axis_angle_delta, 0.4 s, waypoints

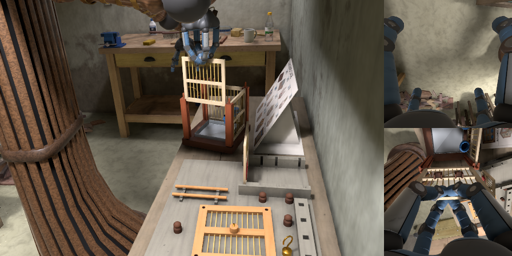R 517 54 369, 0 -2 -100, 32 -95 2, 6, tips 0 -13 176, 11 -3 176, -1 12 177, -12 2 177. L 366 939 105, 0 0 -100, 67 -74 0, 195, tips 0 110 179, 110 0 179, 0 -110 179, -110 0 179. Camera 584 -1123 673, -9 89 -44, 100 7 -7

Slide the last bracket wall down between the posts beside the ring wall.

right position: 0.0 -0.3 -10.6; rotation: -0.02 0.05 1.00 0.5; gripper: 0.0; thumb: -0.6 2.7 -2.0; index: -3.1 2.2 -2.5; middle: 1.5 -4.0 -3.5; ring: 4.0 -2.0 -3.8
left position: 0.0 0.0 0.0
